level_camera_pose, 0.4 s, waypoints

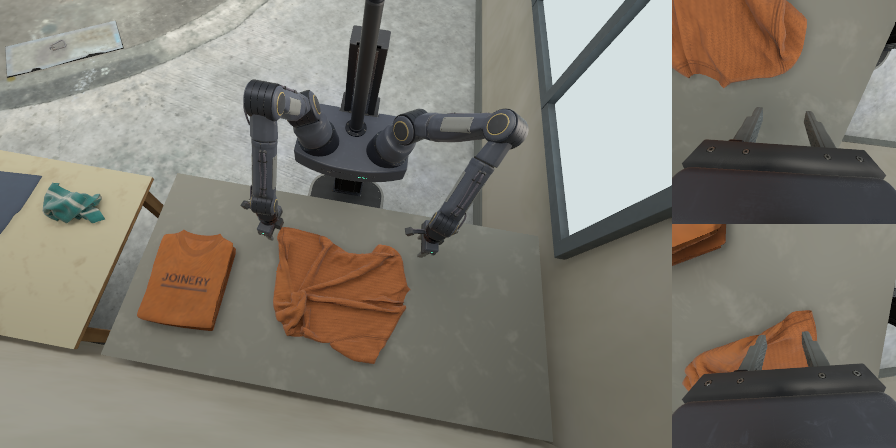R -190 1148 441, 0 100 -2, 32 2 95, 50. L 362 1136 382, -4 100 0, 11 0 99, 60. Base. Camera 2069, 4 92 38, 100 -4 0
R452787360500600498532502595050 L591784346496600500511500599060 B500500500

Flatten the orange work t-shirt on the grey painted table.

R453789374500600500518500598050 L580789344499600500517500599060
